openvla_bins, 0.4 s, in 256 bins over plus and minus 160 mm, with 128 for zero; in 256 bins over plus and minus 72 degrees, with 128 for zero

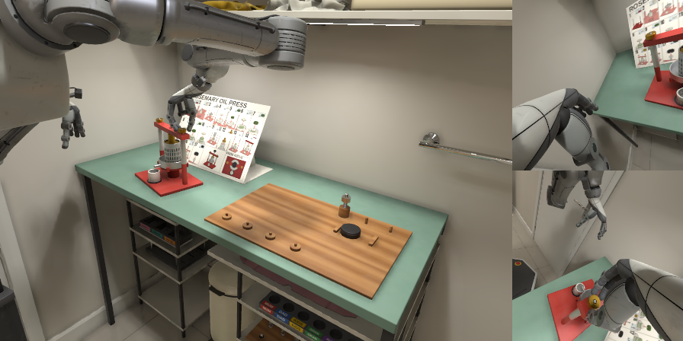R -241 -143 1108, -2 92 38, -96 -12 24, 25, tips 15 30 133, 26 72 135, 7 71 135, -11 45 63. L -581 -101 1073, -3 92 38, 17 38 -91, 104, tips 9 10 133, 25 -112 135, 6 -113 135, -11 -113 131. Base. Camera 1370, 3 -92 -38

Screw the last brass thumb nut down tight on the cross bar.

127 130 129 129 102 118 54 128 130 128 128 129 128 128 125 128 128 127 135 128 128 129 128 128 128 255 128 128 128 128 128 128 128 128 128 128 128 128 128 128 128
